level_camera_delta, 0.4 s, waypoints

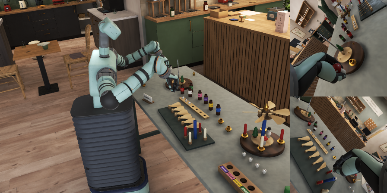R 90 625 1284, 0 100 0, 87 0 50, 0, tips 12 36 104, 18 44 105, 3 41 105. L 86 805 2085, -1 100 0, -84 -1 55, 9, tips 13 -28 104, 18 -51 105, 3 -49 105. Base. Camera 928, -4 45 89, 100 10 0

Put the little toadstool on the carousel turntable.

R500500500500500500500t500504499i500498499m500499499 L591513477501483500491t502485495i499511496m500504498 B500500500
